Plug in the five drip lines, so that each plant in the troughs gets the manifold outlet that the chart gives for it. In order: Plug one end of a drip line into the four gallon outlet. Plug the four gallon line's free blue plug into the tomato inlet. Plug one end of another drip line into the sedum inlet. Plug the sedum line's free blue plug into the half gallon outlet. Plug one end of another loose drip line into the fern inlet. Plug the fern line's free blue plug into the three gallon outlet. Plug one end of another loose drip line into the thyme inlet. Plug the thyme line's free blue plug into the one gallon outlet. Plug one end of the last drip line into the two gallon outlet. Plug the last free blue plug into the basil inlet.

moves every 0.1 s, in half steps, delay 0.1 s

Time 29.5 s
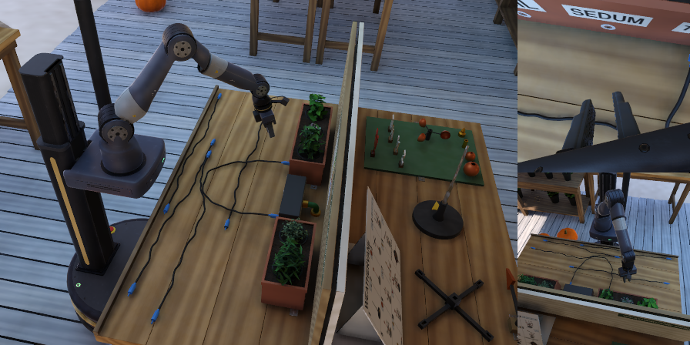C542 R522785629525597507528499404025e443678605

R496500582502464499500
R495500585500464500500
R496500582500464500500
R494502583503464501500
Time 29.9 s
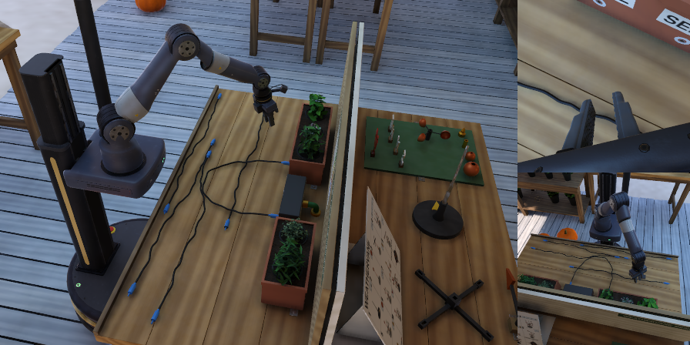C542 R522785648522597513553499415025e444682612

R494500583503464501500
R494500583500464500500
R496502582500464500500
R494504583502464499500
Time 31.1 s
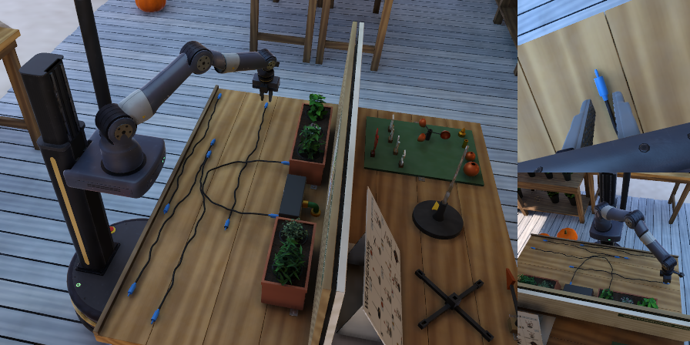C542 R520792699505597525598500478025e452710636

hold
R499498498
R499500498
R501514502
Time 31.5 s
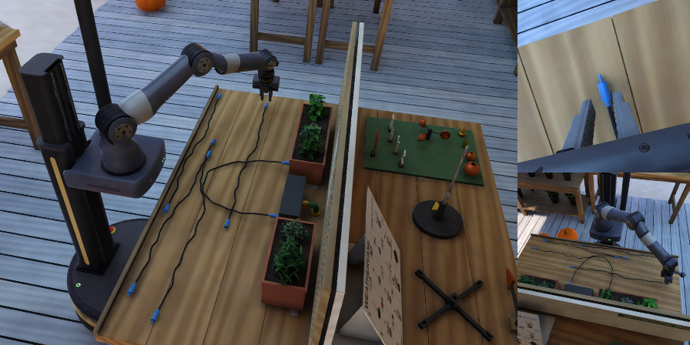C542 R519792701505597525598500481025e452711637

R500528506
R498536507500502500500
R499534504
R499528503
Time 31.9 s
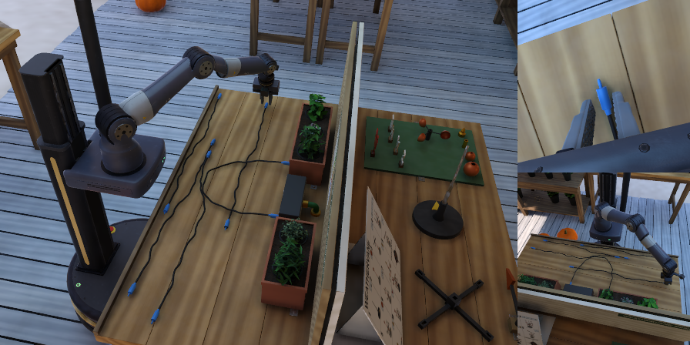C542 R520799702505597525598500480025e453715638

R498524501
R497512499
hold
R497502499500502500500
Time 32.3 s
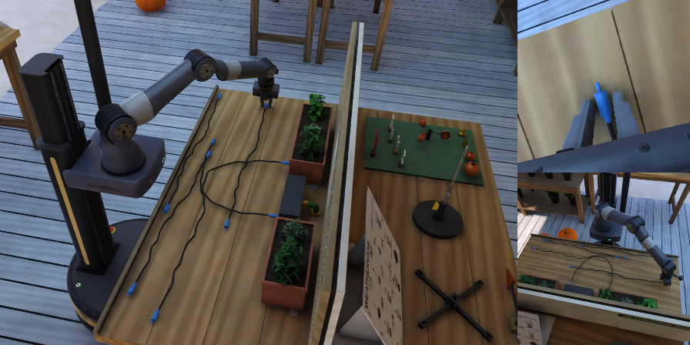C542 R520803702505597525598500480025e454718639

R497502499500502500476
hold
hold
hold
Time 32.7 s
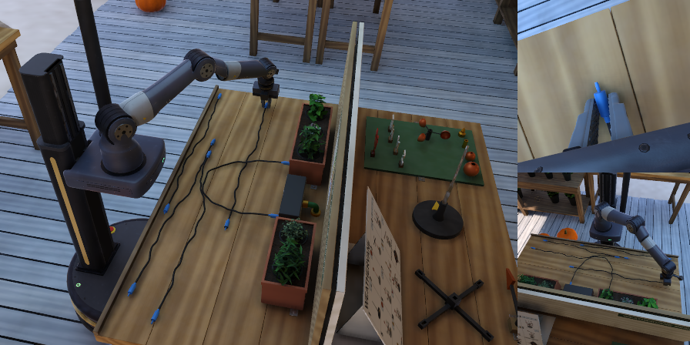C542 R520803702506597525598500479015e454718639

hold
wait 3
R498480494
R498458488
R501446474500510500500
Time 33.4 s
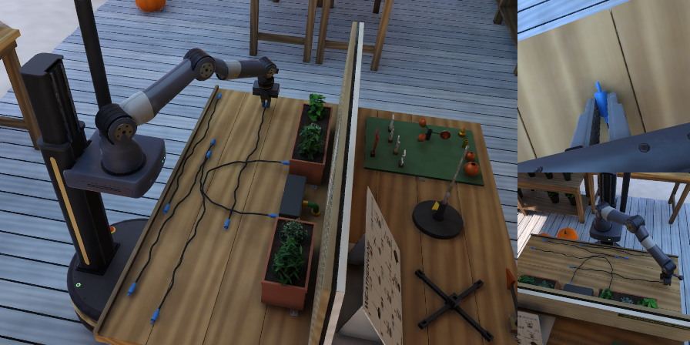C542 R520800702505597525598500479012e453717638

R501452461500522500500
R504460452500532500500
R504470445500534500500
R502480442498534501500
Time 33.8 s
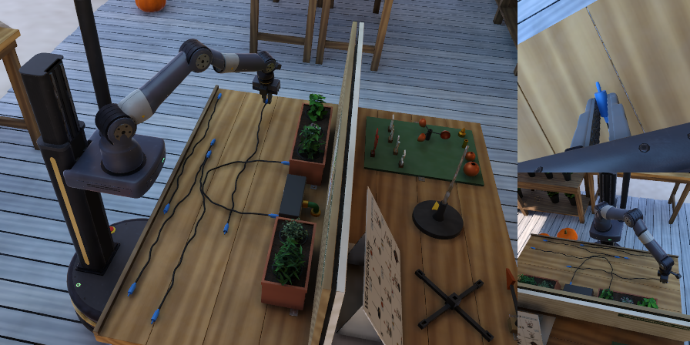C542 R521791693510597524592500462012e451706634

R503484439498536501500
R503490439500536500500
R502492440500536500500
R503496437499536498500
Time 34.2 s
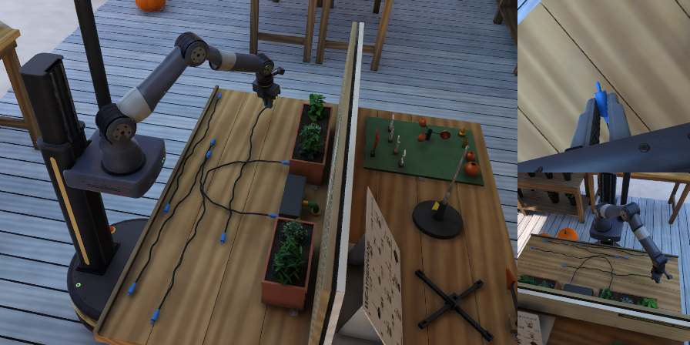C542 R522789682515597521581500442012e449696628

R503498437499536498500
R503500437500536500500
R503500437498536501500
R503500439498534501500
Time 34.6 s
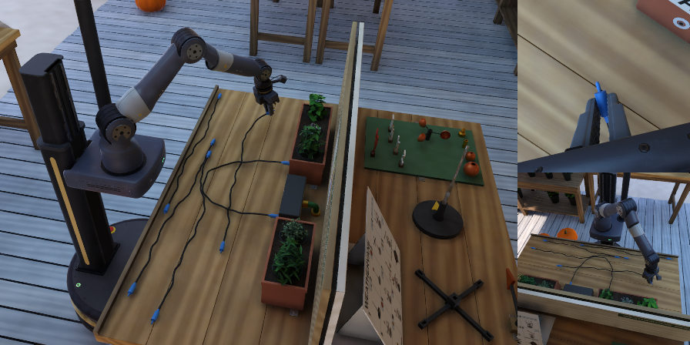C542 R523789667521597516560500420012e447690622

R505500437500536500500
R505500437500536500500
R507502436500536500500
R509504437499536498500
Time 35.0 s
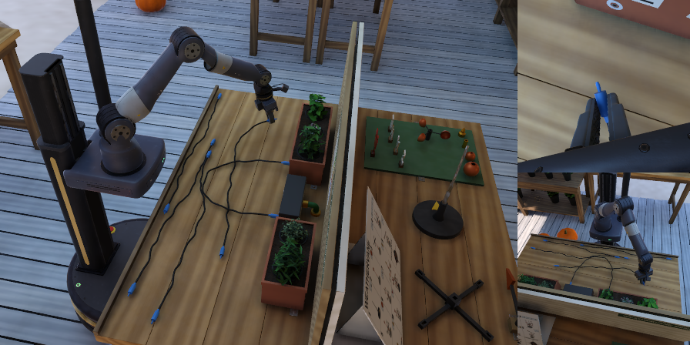C542 R524789654524597509536500407012e447687617

R510506439500536500500
R513506442500536500500
R519508442498536501500
R523512447500534500500
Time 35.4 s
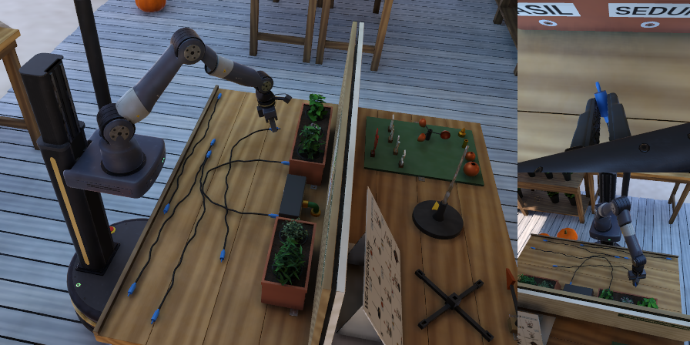C542 R527791641526597503509500400012e448686613

R529516451499534498500
R533516462499532498500
R531516474500528500500
R519508487500516500500
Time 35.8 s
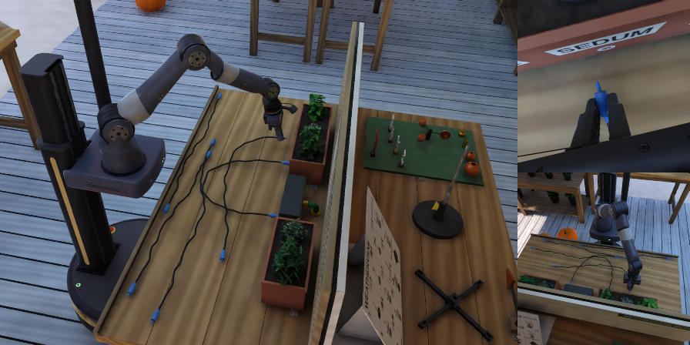C542 R534795632525597496484500401012e453690610

R505500496
hold
hold
R505498490
R510498481
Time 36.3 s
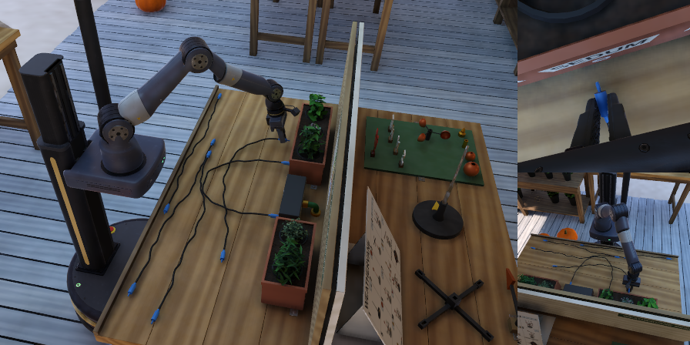C542 R536795631525597495480500402012e455692610

R514500480
R515498484
R515498488
R514498493
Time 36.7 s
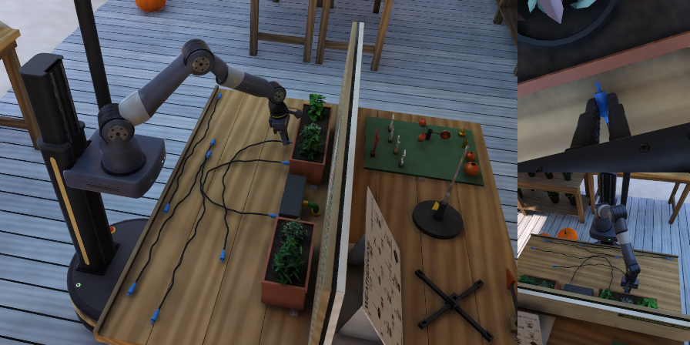C542 R539796627525597495480500402012e456694609

R515498495499500498500
R518498496501500496500
R521496494
R525496493500500494500
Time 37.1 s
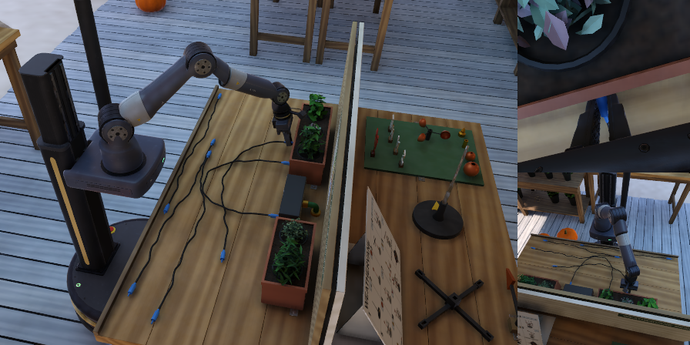C542 R542796626525597494480500402012e458696608

R527496492
R531496493499500492500
hold
hold
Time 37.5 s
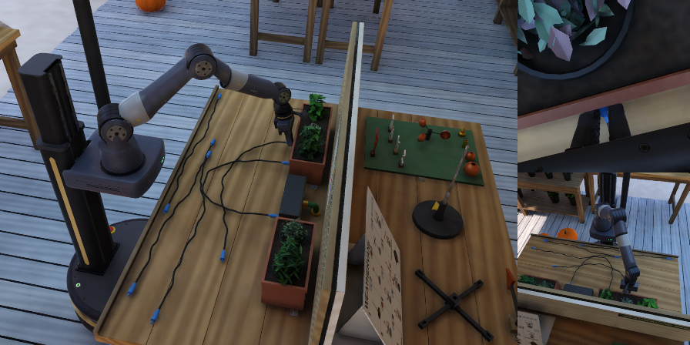C542 R543796626525597494480499402012e459698608

hold
R508496497501500496500
R496498499502500499500
R494498500
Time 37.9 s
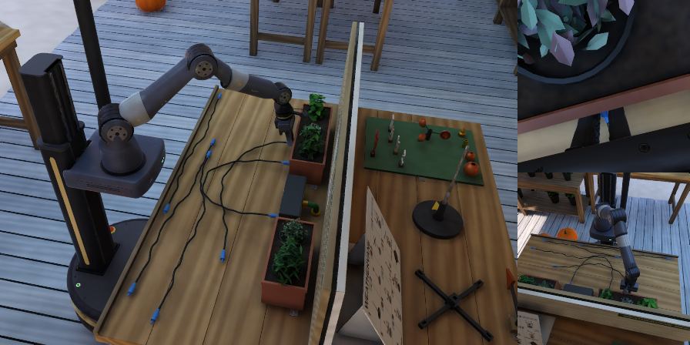C542 R544796626525597494480499402012e459698608

hold
hold
R496498499500500500512
hold
R496498499
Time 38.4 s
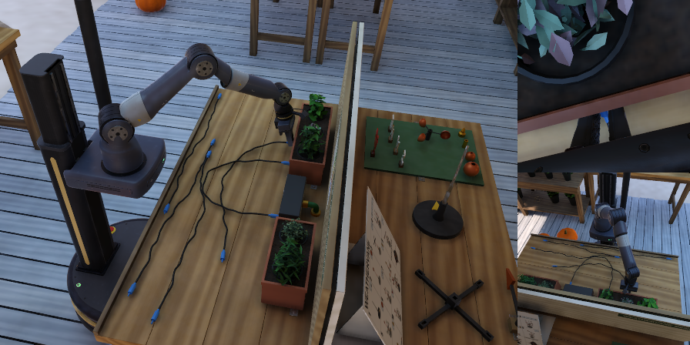C542 R543796626525597495480500402016e459697608

hold
hold
hold
R478482497
R455464493500502500500
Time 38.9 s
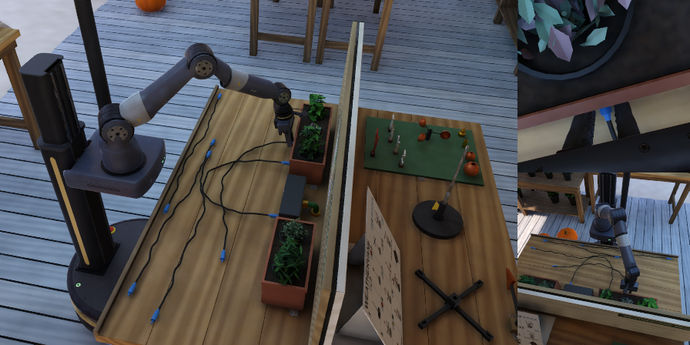C542 R543796626525597495480500402024e458697608

R437452474500510500500
R428454449500518500500
R430464425500526500500
R439476409500530500500
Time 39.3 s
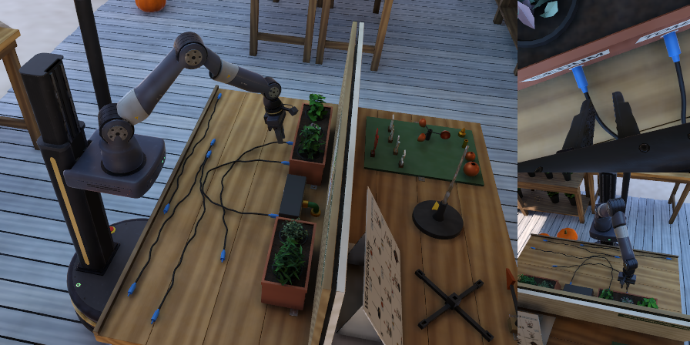C542 R531788621525597493473500404024e449684605

R450488397500532500500
R457494392500530500500
R460498391501530502500
R462498395501530502500
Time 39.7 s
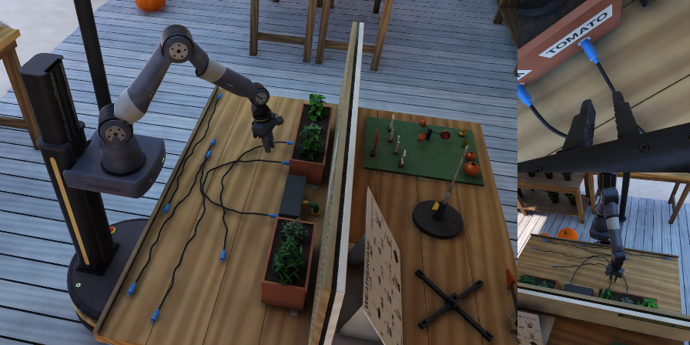C542 R520785600523596488452500412024e442675596

R461500393500532500500
R460500391498532501500
R462500390498532501500
R463500392498530501500
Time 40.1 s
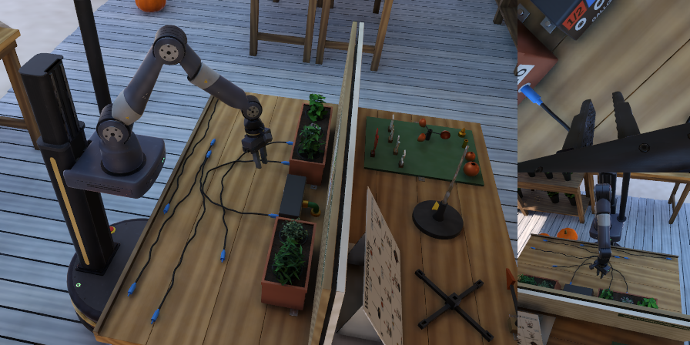C542 R512785577519597483433500426024e438672586

R464500394500530500500
R461500393500530500500
R462500395498530501500
R462500395498532501500
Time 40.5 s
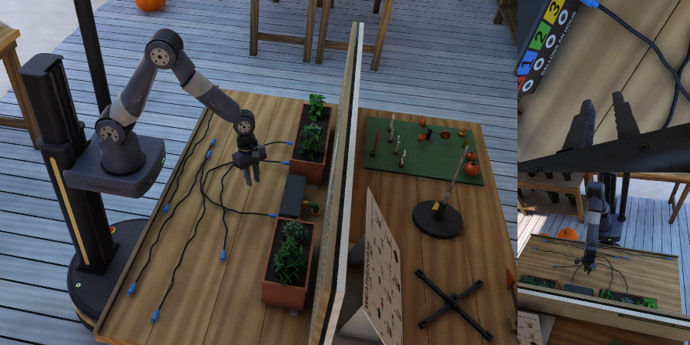C542 R505785556515597480420500441024e435670576

R461500393500532500500
R462502395500530500500
R462502395498530501500
R464502394498530501500
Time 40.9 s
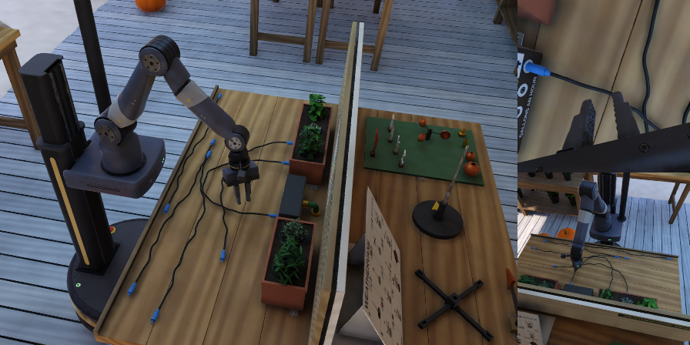C542 R495785530509597477407500463024e433671567

R464504394497532499500
R463510397499530498500
R463516398500530500500
R467520408498530501500
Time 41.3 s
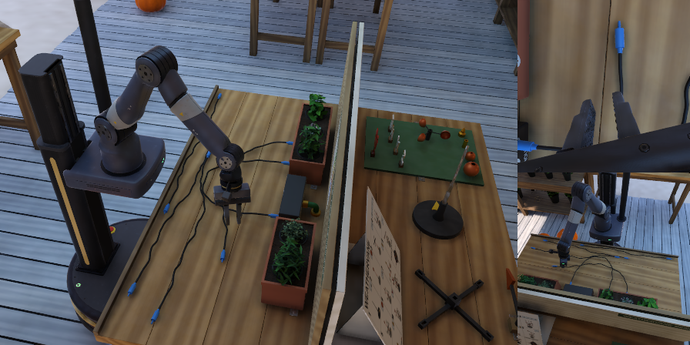C542 R487787507504597475401500486024e432674556

R472522427498528501500
R480520450498524501500
R489512474500514500500
hold
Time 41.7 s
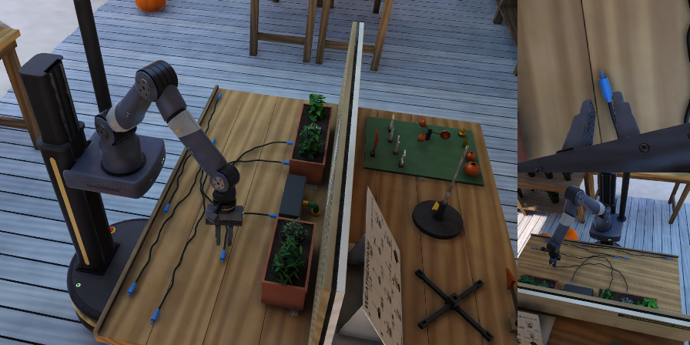C542 R482792491498597474400500507024e434679546

hold
R501498502
R501502502
R498514501
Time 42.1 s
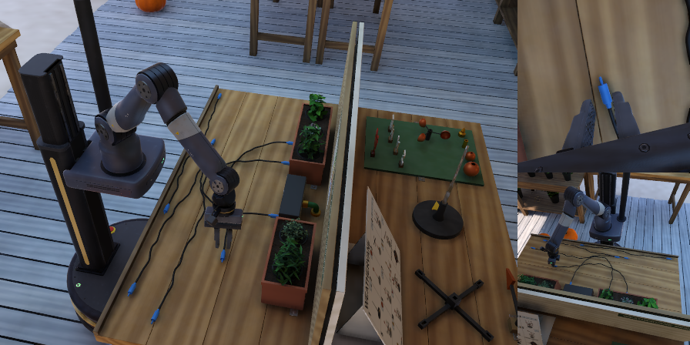C542 R481792490498597475400500508024e434680546

R497528499
R497534497
R497534497
R497530499
